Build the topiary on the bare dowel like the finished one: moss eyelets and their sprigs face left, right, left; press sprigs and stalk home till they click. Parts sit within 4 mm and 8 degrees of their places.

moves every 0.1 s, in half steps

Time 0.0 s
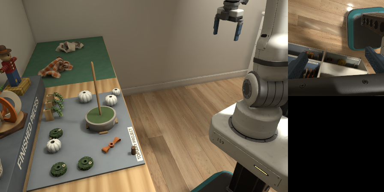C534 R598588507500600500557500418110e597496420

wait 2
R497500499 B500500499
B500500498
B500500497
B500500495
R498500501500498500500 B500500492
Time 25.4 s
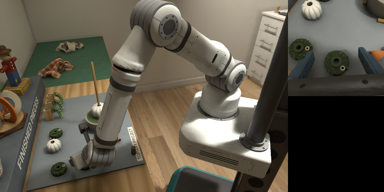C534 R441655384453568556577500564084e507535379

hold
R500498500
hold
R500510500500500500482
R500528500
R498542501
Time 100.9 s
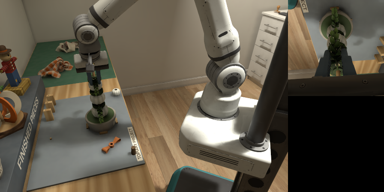C534 R451604428492596528404500473019e536501421

hold
R500500500500500500507
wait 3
R500508500500500500505
R500518500
R500524500
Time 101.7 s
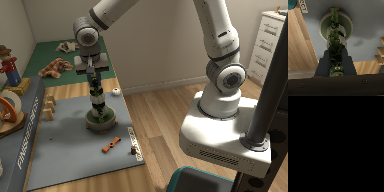C534 R451606428492596528404500473020e535502421

R500522500
R502524499
R500526500
R500520500
hold
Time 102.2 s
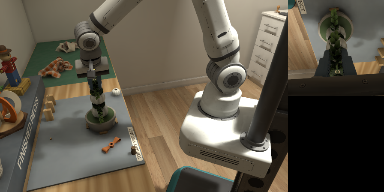C534 R451609428491595528404499473019e533502421

R502510499
R502502499496500497500
R502494499484500495500
R502488499472502494500
R501484497470500493500
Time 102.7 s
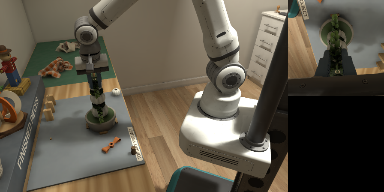C534 R451607428495599516404499474019e534502423

R499484498475500494500
R499488498485500496500
hold
hold
hold
R500504500
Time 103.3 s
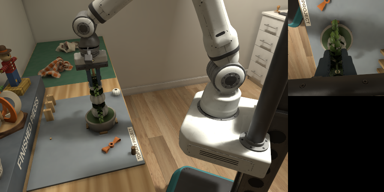C534 R451605428497600507404499473019e534502425

R500508500
R500508500502500499500
hold
hold
hold
R502502499497500499511
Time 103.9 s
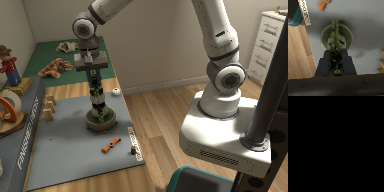C534 R451606428497600509404500474019e534502425

hold
hold
R500502500
R500500500500500500500
hold
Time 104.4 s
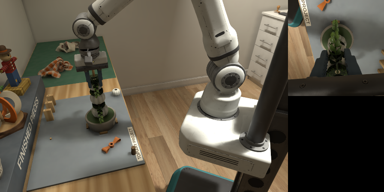C534 R451607428498600508404500474030e533502425

hold
hold
R500480500500500500526
R499458503
R494440521498498501500
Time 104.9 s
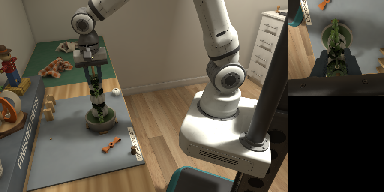C534 R451601428497600508404500473035e535501425

R487438542
R479450575497494499500
R478470596497492499500
R484504608497490499500
R493534608497488499500
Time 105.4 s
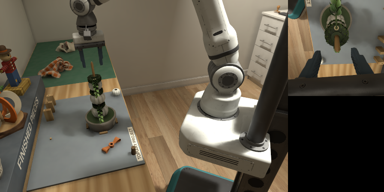C534 R447594449498600505405499468056e535502431

R503560601499486498500
R511572595499486498500
R516580588500488500500
R517582585498488501500
R519582584497488499500
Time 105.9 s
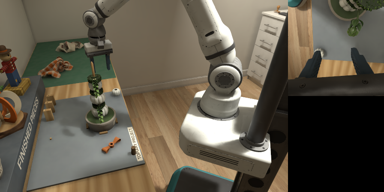C534 R450613472498600503410499457056e527507442

R521582583499488498500
R521584583499488498500
R523584582499486498500
R522584581497486499500
R521586579498488501500
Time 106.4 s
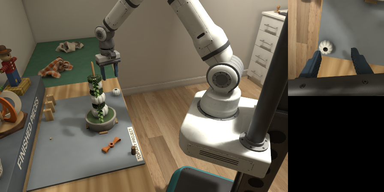C534 R455634493499600500415500447056e519516456

R518588569500490500500
R515588557500492500500
R509574536500494500500
R505554520
R503528505
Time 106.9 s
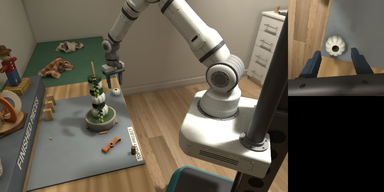C534 R457653504499600500418499442056e512527467

hold
R500500500
hold
hold
R502524499
R502548499502500499500
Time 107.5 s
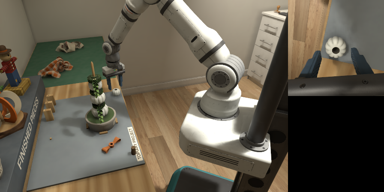C534 R458656504499600500418499442056e511528468

R502560499
R500548500
R500528500
hold
hold
